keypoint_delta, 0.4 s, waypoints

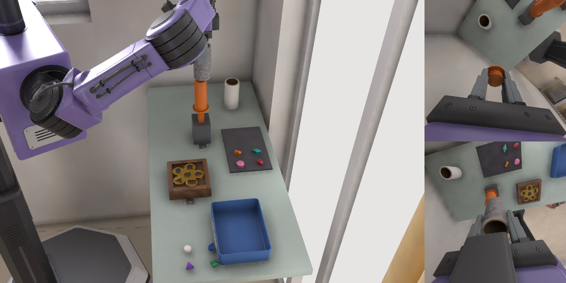R -25 662 1107, 0 100 0, 9 0 -100, 47. L -51 642 1341, 0 100 0, -78 0 -63, 31. Base. Camera 980, 0 66 75, 100 -1 0

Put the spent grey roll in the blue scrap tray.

R543540359510499496490499504 L500500499524499519477499481 B500500500
